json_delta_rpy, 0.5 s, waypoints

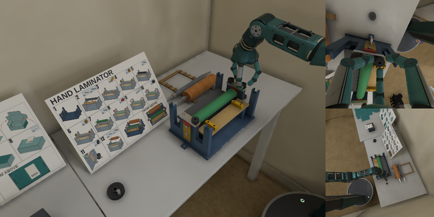R 230 -469 157, -2 14 -99, -13 98 15, 34, tips 0 -25 152, 22 13 152, -22 13 152. Base. Camera 741 139 695, -20 -72 -66, -94 33 -7

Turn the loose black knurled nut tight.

{"arm": {"position": {"x": -0.2, "y": 0.9, "z": -0.1}, "rotation": {"roll": 0.3, "pitch": -0.2, "yaw": -8.4}, "grip": 0.17, "thumb": {"thumb_x": 0.0, "thumb_y": 6.4, "thumb_z": 0.0}, "index": {"index_x": -4.1, "index_y": -2.3, "index_z": 0.0}, "middle": {"middle_x": 4.0, "middle_y": -2.0, "middle_z": 0.0}}}
